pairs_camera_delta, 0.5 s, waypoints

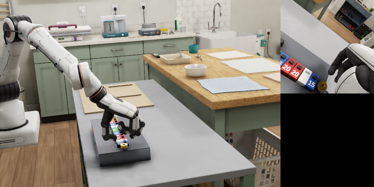R -61 171 1299, 4 96 27, 98 -10 19, 27, tips 23 33 155, 23 100 156, 9 62 105, -14 57 92, -31 55 84. Base. Camera 605, -5 -96 -27

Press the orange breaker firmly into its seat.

position x=-22 y=-43 z=+93 rotation rx=-0.1 ry=+0.0 rz=+0.0 grip=-1 thumb thumb_x=+0 thumb_y=+1 thumb_z=+0 index index_x=-1 index_y=+0 index_z=+0 middle middle_x=+0 middle_y=+0 middle_z=-1 ring ring_x=+0 ring_y=+0 ring_z=+1 little little_x=+0 little_y=+0 little_z=+0 | base forward=+0 left=+0 turn_left=+0.0
